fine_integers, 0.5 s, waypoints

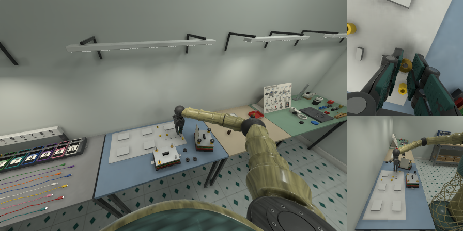R 798 -303 53, 1 0 -100, 2 -100 0, 19. Base. Camera 132 -28 829, 73 -25 -64, -32 -95 0
79820,-30335,5332,31404,276,153,1867,0,0,0

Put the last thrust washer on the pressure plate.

64274,-22873,13768,30516,7420,103,903,0,0,-1
